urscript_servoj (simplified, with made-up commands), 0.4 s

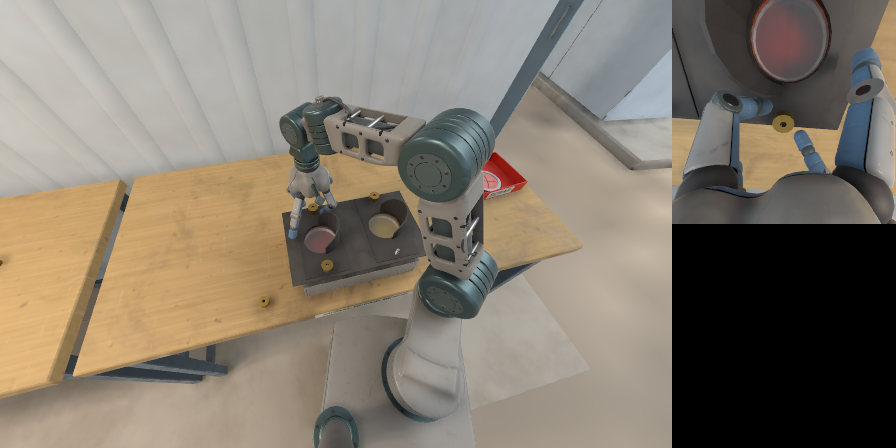R joints 14 -71 19 92 0 68 -14, 439 298 138, 0 0 -100, 31 95 0, 49, tips 0 -34 157, 109 0 149, 0 34 157, -111 0 148. Torso joints 575. Base. Head 7 55. Camera 11 173 686, 56 7 -82, 13 -99 0
servoj([0.2436, -1.2407, 0.3381, 1.6119, -0.0026, 1.1869, -0.2527])
rq_move(177)
set_thumb([0.000, -0.034, 0.157])
set_index([0.109, 0.000, 0.149])
set_middle([0.000, 0.034, 0.157])
set_ring([-0.111, 0.000, 0.148])
set_torso([0.575])
set_base([0.000, 0.000, 0.0000])
set_head([0.1308, 0.9660])

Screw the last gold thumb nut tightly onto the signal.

servoj([0.2355, -1.2320, 0.3245, 1.5962, -0.0024, 1.2169, -0.2532])
rq_move(176)
set_thumb([0.000, -0.035, 0.157])
set_index([0.122, 0.000, 0.139])
set_middle([0.000, 0.035, 0.158])
set_ring([-0.123, 0.000, 0.139])
set_head([0.1294, 0.9651])
